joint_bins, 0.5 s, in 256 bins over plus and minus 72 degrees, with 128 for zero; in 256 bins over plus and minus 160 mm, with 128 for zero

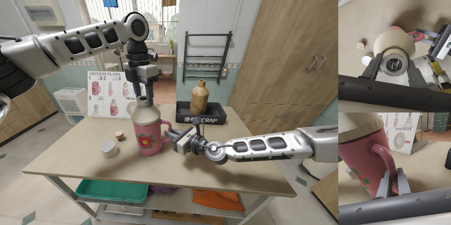R joints 87 31 -118 110 -36 -31 -57, 490 49 105, 59 78 -21, 80 -60 0, 13. L joints 109 29 -88 81 105 -104 -160, 487 139 258, 1 0 -100, -55 -84 0, 53. Torso joints 350. Base. Head 6 33. Camera 129 9 443, 83 9 -55, 11 -99 0

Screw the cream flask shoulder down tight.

128 128 128 128 128 128 128 0 128 128 128 128 128 128 128 146 128 128 128 128 128 128
